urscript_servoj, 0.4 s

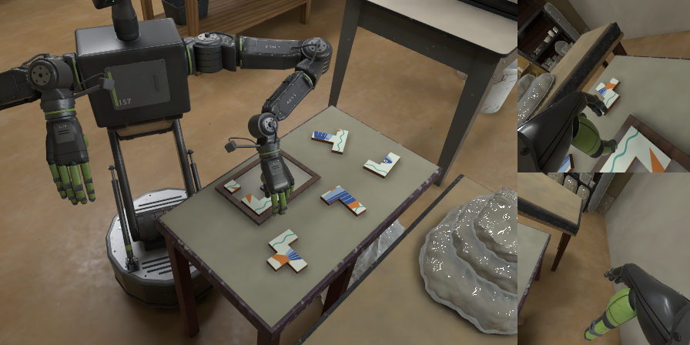R joints 112 47 -79 116 -99 95 -112, 448 -156 315, 0 0 -100, 100 0 0, 96, tips 15 -12 123, 21 106 124, 4 106 125, -13 107 122, -28 104 102. L joints 96 73 -112 128 42 -61 73, 443 289 69, 4 3 -100, -100 -5 -5, 55, tips 15 -12 125, 24 -81 126, 6 -81 125, -10 -40 66, -22 -39 59. Torso joints 331. Base. Camera 1179 -30 1006, -66 24 -71, 32 95 3
servoj([1.9594, 0.8127, -1.3825, 2.0285, -1.7283, 1.6493, -1.9481]) # right
rq_move(0) # right
set_thumb([0.015, -0.012, 0.123]) # right
set_index([0.021, 0.106, 0.124]) # right
set_middle([0.004, 0.106, 0.125]) # right
set_ring([-0.013, 0.107, 0.122]) # right
set_little([-0.028, 0.104, 0.102]) # right
servoj([1.6775, 1.2672, -1.9524, 2.2301, 0.7312, -1.0613, 1.2798]) # left
rq_move(110) # left
set_thumb([0.015, -0.012, 0.125]) # left
set_index([0.024, -0.081, 0.126]) # left
set_middle([0.006, -0.081, 0.125]) # left
set_ring([-0.010, -0.040, 0.066]) # left
set_little([-0.022, -0.039, 0.059]) # left
set_torso([0.331])
set_base([0.000, 0.000, 0.0000])

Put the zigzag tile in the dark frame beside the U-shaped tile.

servoj([1.9662, 0.8101, -1.3788, 2.0222, -1.7213, 1.6548, -1.9518]) # right
servoj([1.8000, 1.1612, -2.0643, 1.9001, 1.2569, -0.6581, 0.4497]) # left
set_thumb([0.015, -0.011, 0.125]) # left
set_index([0.023, -0.082, 0.126]) # left
set_middle([0.006, -0.082, 0.125]) # left
set_ring([-0.010, -0.040, 0.065]) # left
set_torso([0.328])
